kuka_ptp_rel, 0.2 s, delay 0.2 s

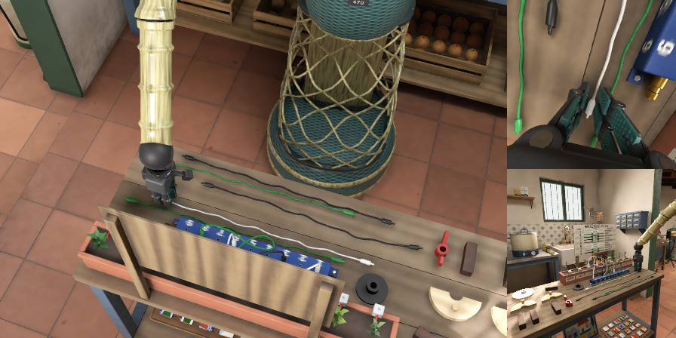R joints 123 27 5 87 -34 -39 105, 798 -454 826, -1 -3 -100, 99 -14 0, 20. Torso joints 643. Base. Camera 1556 -58 2308, -51 -10 -85, -18 98 0

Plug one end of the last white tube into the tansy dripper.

PTP_REL {A1 -0.04, A2 -0.02, A3 0.02, A4 -0.06, A5 0.02, A6 -0.03, A7 -0.01}
